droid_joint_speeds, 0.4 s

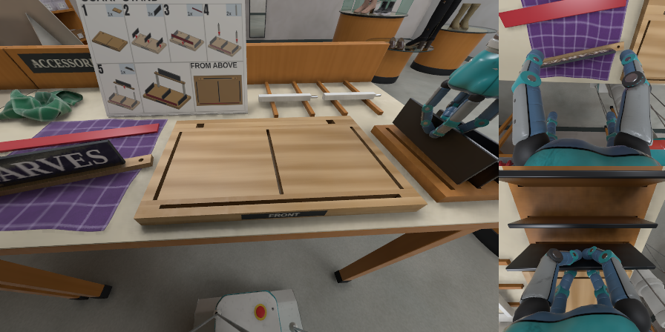R joints 69 82 -90 112 -94 63 92, 393 -393 80, -1 -1 -100, -68 73 0, 5, tips 0 -9 121, 9 0 123, 0 9 123, -9 0 123. L joints 80 84 -70 117 -78 88 6, 398 339 251, 0 0 -100, 71 -71 0, 126, tips 0 73 123, 73 0 123, 0 -73 123, -73 0 123. Torso joints 475. Base. Head -5 47. Camera 156 -7 267, 68 -6 -73, -9 -100 0

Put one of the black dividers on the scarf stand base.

[0.20, -0.14, 0.13, 0.19, 0.05, 0.27, 0.34, 1.00, 0.000, 0.000, 0.000, 0.000, 0.000, 0.000, 0.000, 0.000, 0.000, 0.000, 0.000, 0.000, 0.00, 0.00, 0.00, 0.00, 0.00, 0.00, 0.00, 0.00, 0.000, 0.000, 0.000, 0.000, 0.000, 0.000, 0.000, 0.000, 0.000, 0.000, 0.000, 0.000, 0.000, 0.000, 0.000, 0.000, 0.00, 0.00]
